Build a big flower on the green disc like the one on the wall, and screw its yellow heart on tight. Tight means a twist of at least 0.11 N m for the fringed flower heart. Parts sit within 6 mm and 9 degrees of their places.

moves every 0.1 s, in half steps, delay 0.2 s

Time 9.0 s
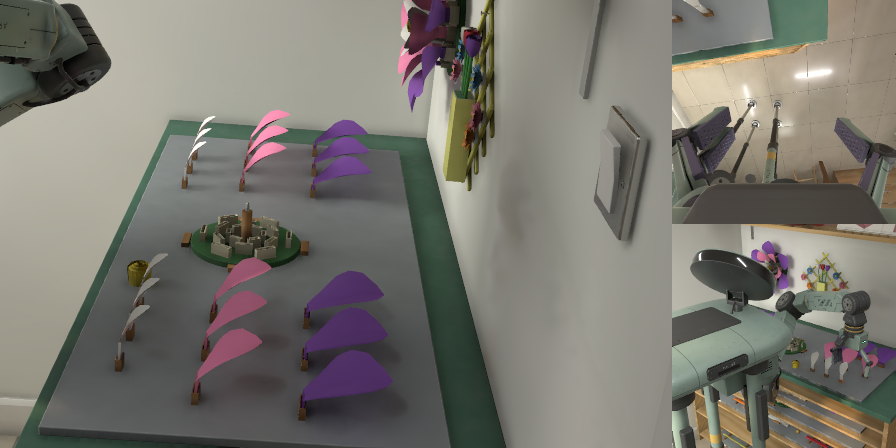C522 R403617496500600500487500401120e422585580

hold
B501502500
B503506502
B506511504
B509517506
B512522507
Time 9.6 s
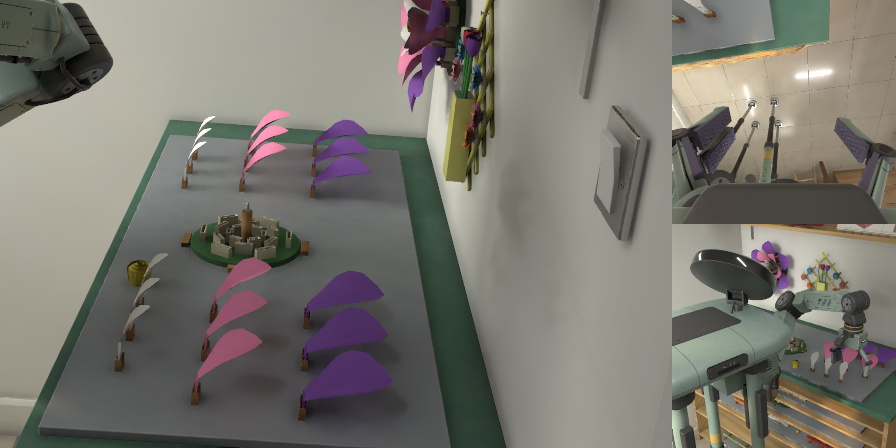C522 R405617498500600500488500401120e424585582

B514527508
B516532509
B518535510
B519538512
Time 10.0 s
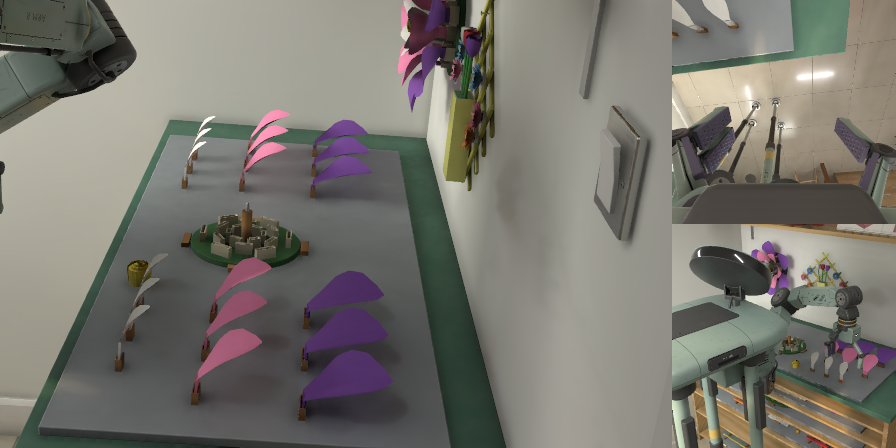C522 R412617509500600500490500401120e428585591

B521541513
B522543513
B522543513
B522543514
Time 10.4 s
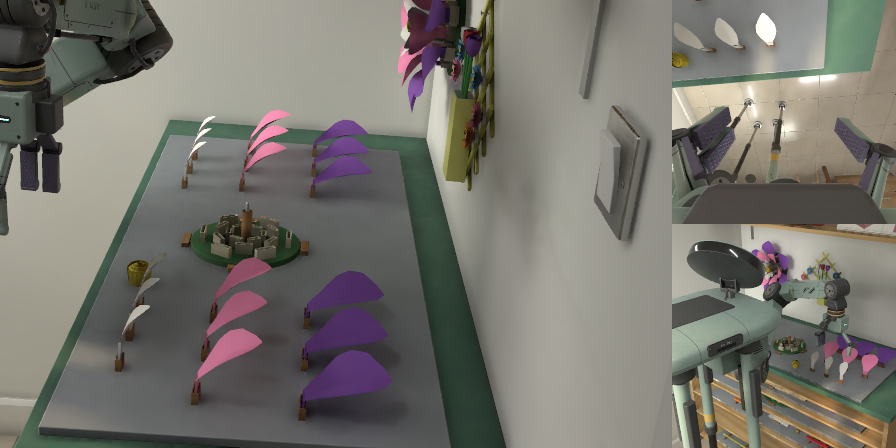C522 R425617529500600500493500400120e437585611

B521542513
B520541512
B519538512
B518536512
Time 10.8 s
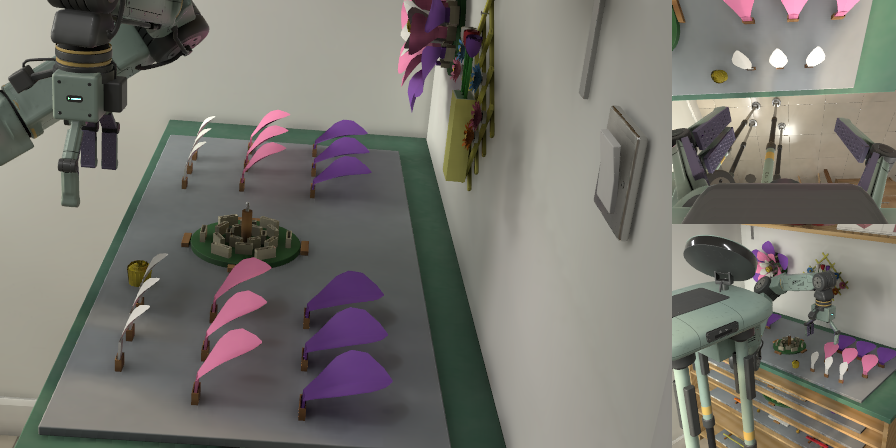C522 R437617552500600500497500400120e447585634

B517532510
B515528508
B512523507
B509518506
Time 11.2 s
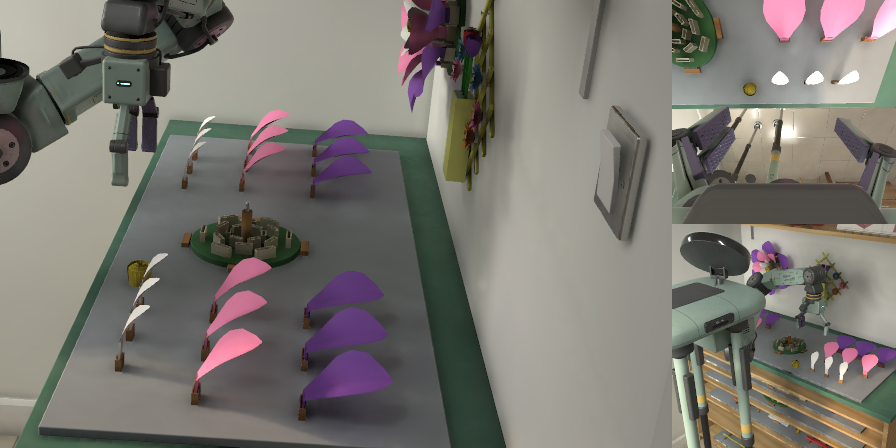C522 R447617570500600500500500400120e453585653

B506512504
B503507502
hold
hold
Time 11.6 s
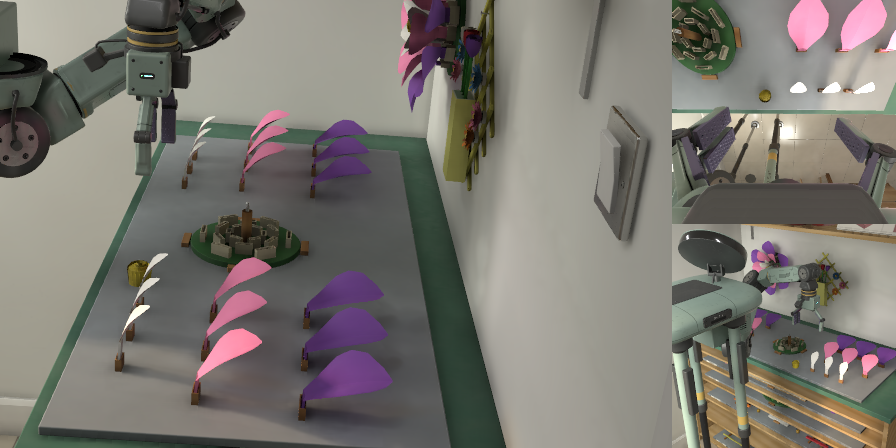C522 R451617579500600500502500400120e457585664

hold
hold
hold
E498500
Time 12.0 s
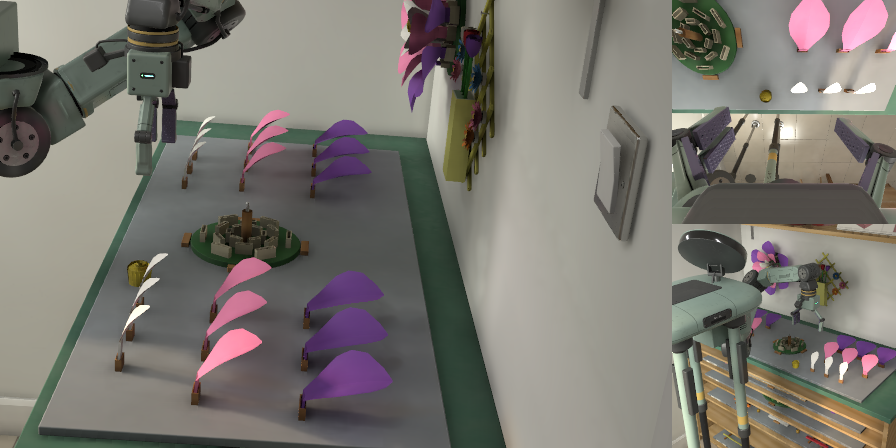C522 R451617579500600500502500400120e457585664

E481503
E453509
E424514
E409517
E417515
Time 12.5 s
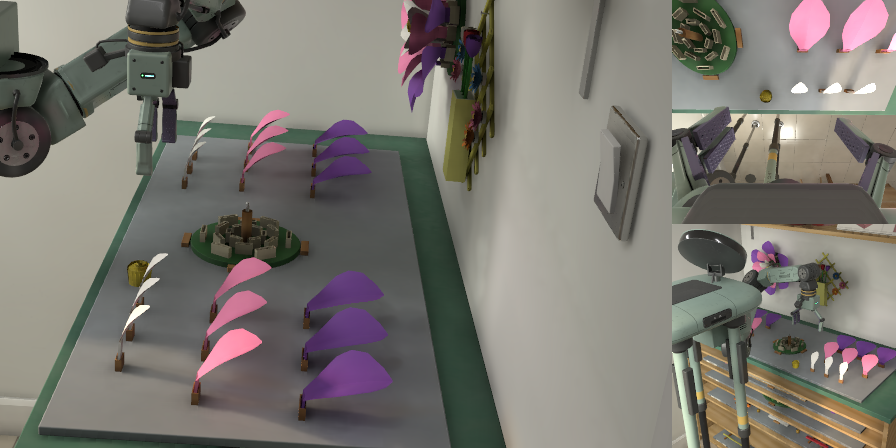C522 R451617579500600500502500400120e457585664

E445510
hold
hold
hold
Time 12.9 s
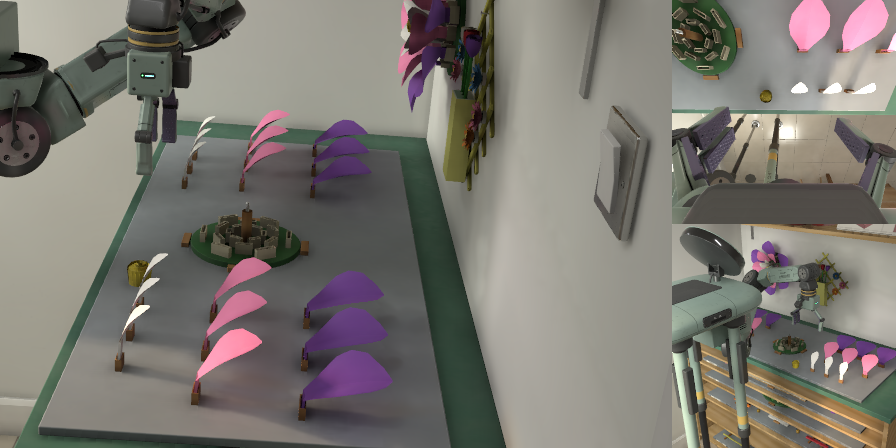C522 R451617579500600500502500400120e457585664

hold
hold
hold
R502502490496492508483
R505504474492482518500
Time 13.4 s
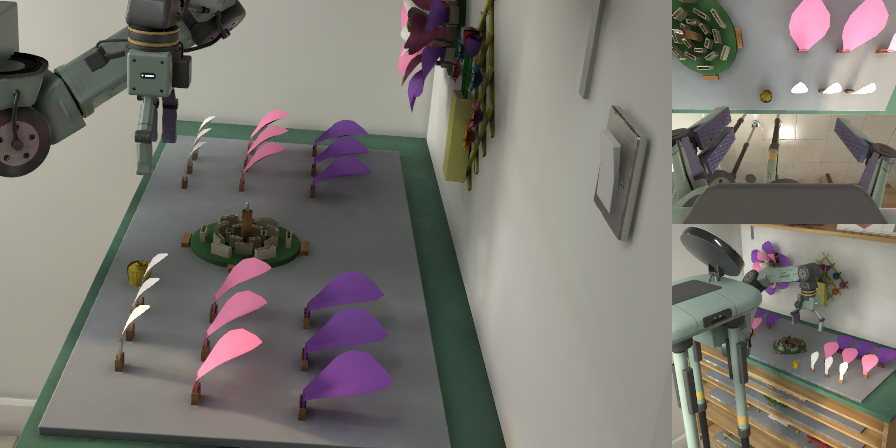C522 R451617579500600500502500400120e457585664

R491500436477462538500
R476488397463444557500e542560481
R470468377459432571500e546572479
R473450375460430575500e534562487
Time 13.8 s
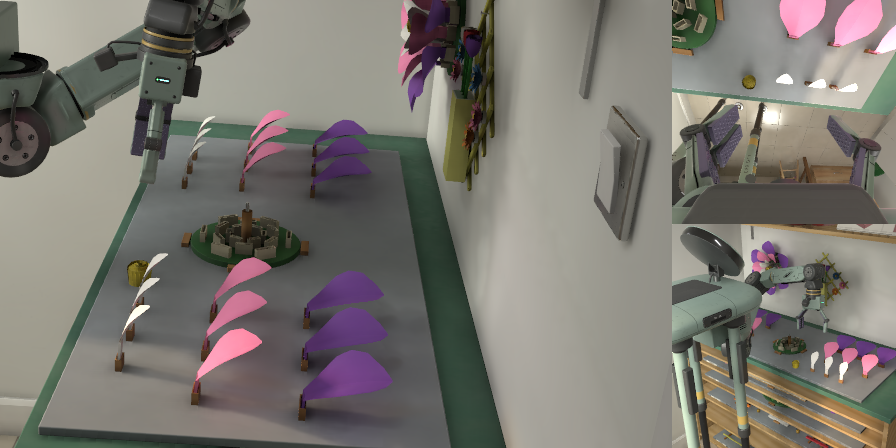C522 R450617569482597487523491403103e459587663

R484434382464430575500e520546496
R498424392468432575500e514538502
R520416398472430581500e510534506
R536412403474430589500e506528510
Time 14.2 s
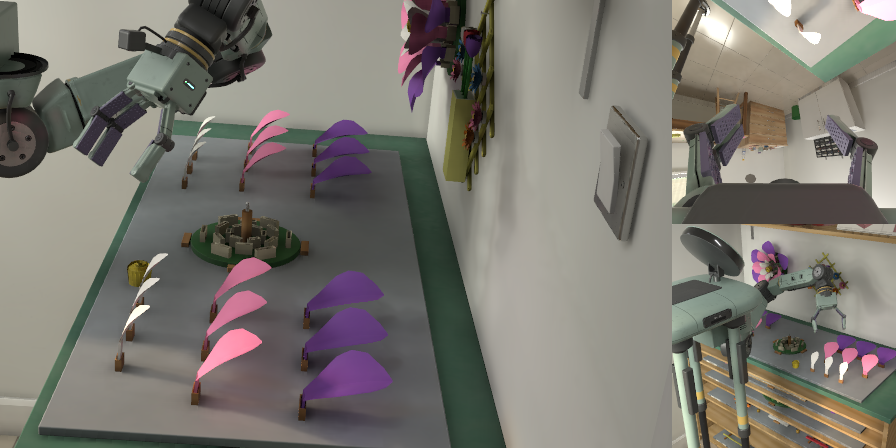C522 R445606544453570446571494430103e467599659

R552416417478434590500e500516512
R561424431482438588500e494500514
R569426443484440590500
R573426451484442594500
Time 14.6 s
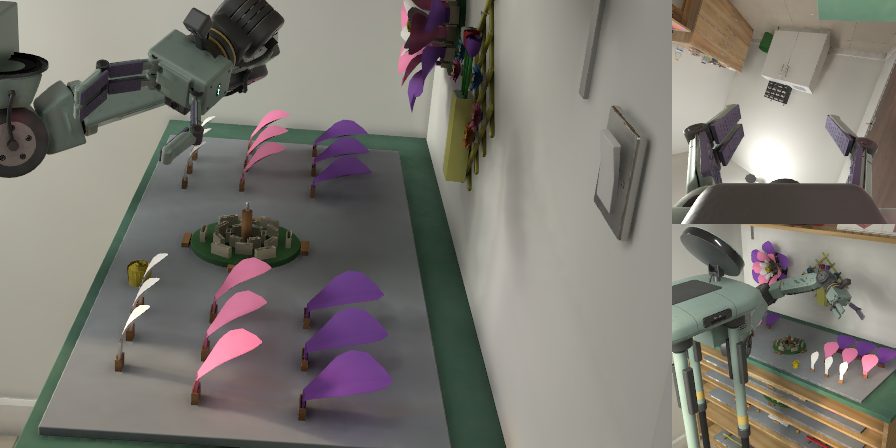C522 R455587523459525412585546473103e467603661

R577430464482444596500
R579440476482446594500
R578454486484450596500
R572472493486454596500
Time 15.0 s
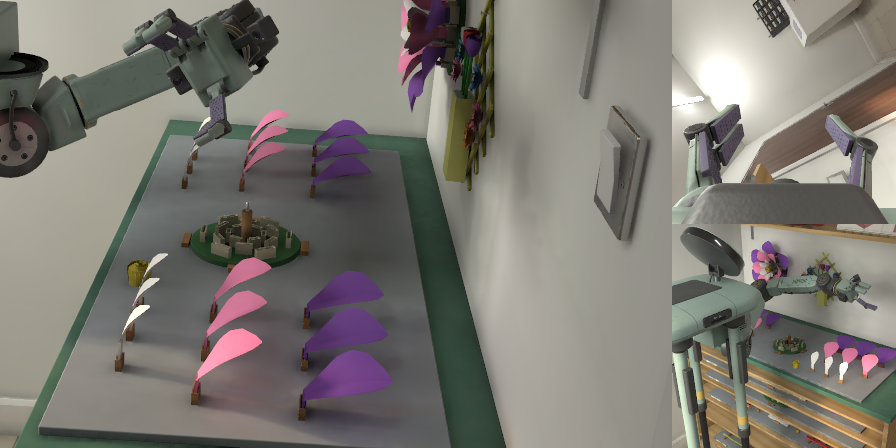C522 R469574515486498401550586491103e465597662

R558498499490460584500
R550516503493464574500
R544528505495466568500e476460492
R550546511494462576500e494484488
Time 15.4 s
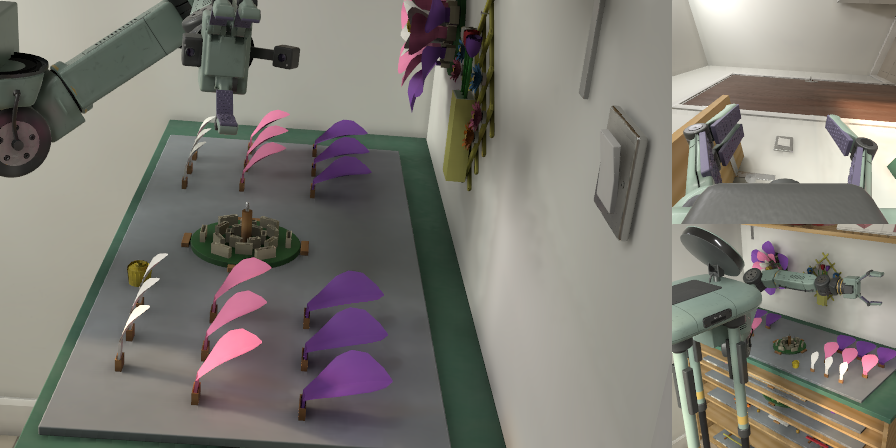C522 R484570514524493403484598489103e454579662

R556570517496456586500e512506486
R567590531496450592500e538542483
R575602544498446590500e562582479
R581610558500440588500e571606471
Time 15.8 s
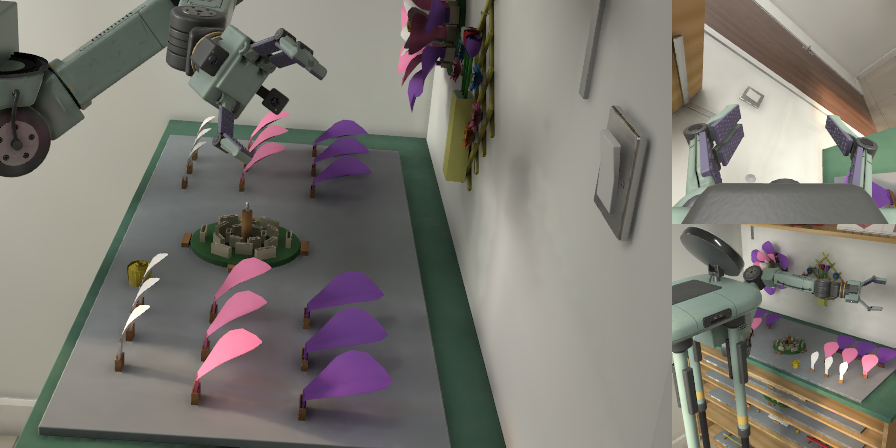C522 R494581517548509413442578476103e455578660

R577614566502438584500e551578467
R570616577502436582500e522532478
R564616591504432580500e508508484
R550618601508428578500e506504484
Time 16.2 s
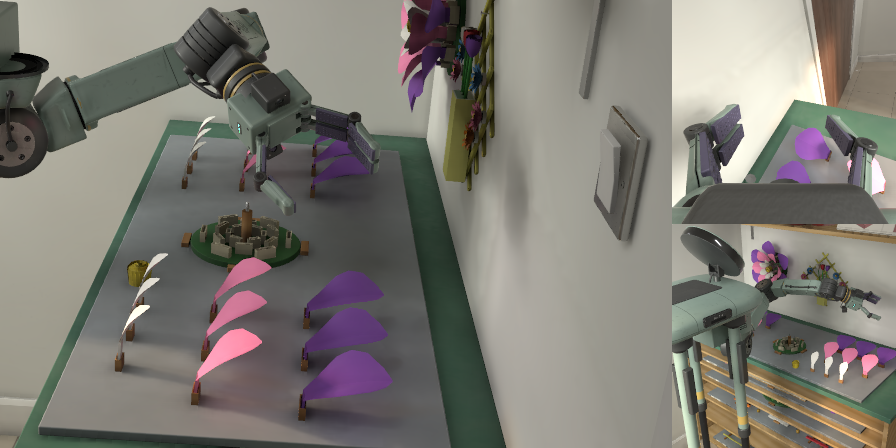C522 R511605529563547438423532445103e467597656

R534618603512426578500e508508482
R516612606514426576500e510510480
R504606610518424576500e512518480
R496586598519434568500e512520482
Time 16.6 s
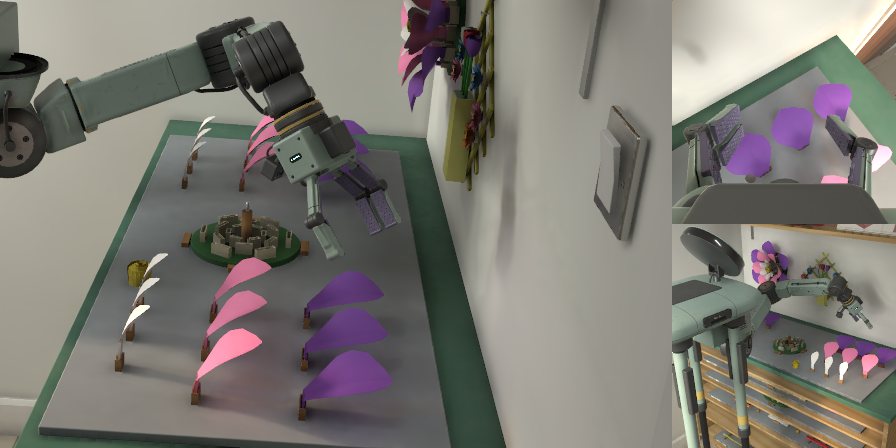C522 R520633554543587478460496408103e470600652

R492570584519442558500e508510484
R495538550511466534500e504500488
R500512520506486514500e500496494
hold
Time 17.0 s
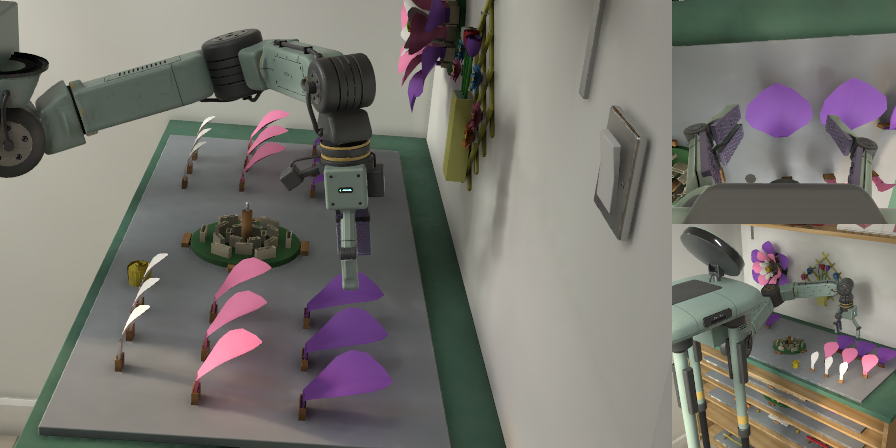C522 R519647570511599499499499400103e471603650

hold
hold
hold
R500520500
R500538498502500498497
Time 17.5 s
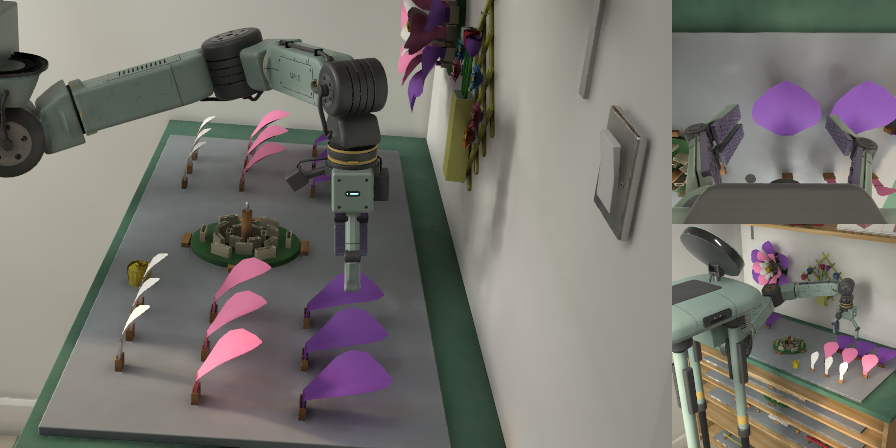C522 R519648571508600500501500400103e471602649

R500540496
R500528494500500500492
hold
hold
